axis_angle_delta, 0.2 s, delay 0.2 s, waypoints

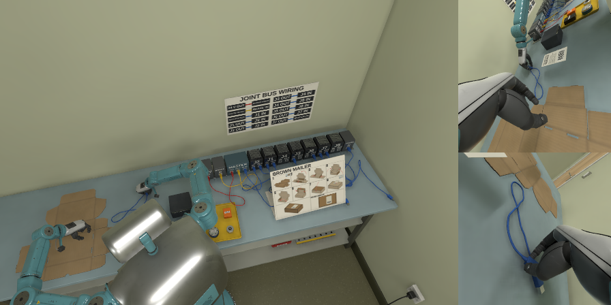R 598 -209 20, 16 -15 -98, 71 70 1, 3, tips 15 34 123, 16 60 125, 6 45 63. L 536 168 160, 1 0 -100, -17 98 0, 14, tips 15 -26 125, 15 -67 126, 7 -43 74. Base. Camera -438 47 1492, 46 -43 -78, -72 -69 -5

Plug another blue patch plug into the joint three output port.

right position: -0.4 -0.3 1.5; rotation: 0.31 0.05 -0.95 0.5; gripper: 0.0; thumb: 0.2 1.5 -0.5; index: 0.3 -1.5 -0.6; middle: 0.0 0.0 0.1
left position: 0.0 -0.1 -0.1; gripper: 1.4; thumb: 0.0 0.0 0.0; index: 0.0 0.1 0.0; middle: 0.0 0.0 0.0
base: 0.0 0.0 0.0
